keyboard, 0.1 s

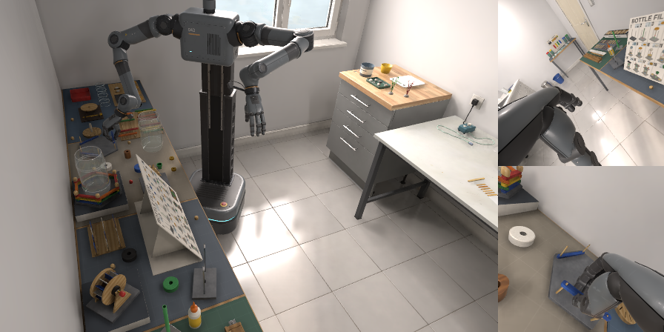R -675 1081 1615, -1 100 -1, -91 -1 -42, 4, tips 17 37 123, 24 58 125, 6 57 124, -14 43 57. L 54 800 1338, 1 100 0, -30 0 95, 96, tips 17 13 122, 29 -106 123, 6 -107 125, -18 -107 121. Base. Camera 1143, 3 61 80, 100 -6 0

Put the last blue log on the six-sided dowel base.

R> f3 x4
